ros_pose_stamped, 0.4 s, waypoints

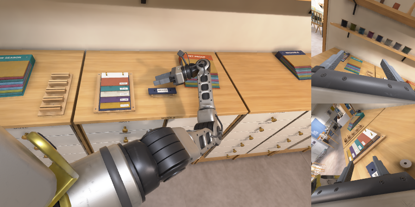R 406 -450 90, 44 79 -43, 69 -60 -39, 57. L 342 273 450, 97 -22 -7, -21 -97 14, 110. Base. Camera -37 -111 622, 49 -39 -78, -51 -86 11
right_pose: {position: {x: 0.4064, y: -0.4498, z: 0.0896}, orientation: {x: -0.807, y: -0.255, z: -0.387, w: 0.365}}
right_gripper: {position: 0.0567}
left_pose: {position: {x: 0.3419, y: 0.2732, z: 0.4504}, orientation: {x: 0.731, y: -0.030, z: 0.671, w: 0.121}}
left_gripper: {position: 0.1100}
base: {forward: 0.0000, left: 0.0000, turn_left: 0.000}

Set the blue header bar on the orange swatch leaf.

right_pose: {position: {x: 0.3790, y: -0.5120, z: 0.0665}, orientation: {x: -0.768, y: -0.472, z: -0.352, w: 0.252}}
right_gripper: {position: 0.0597}
base: {forward: 0.0001, left: 0.0001, turn_left: 0.000}
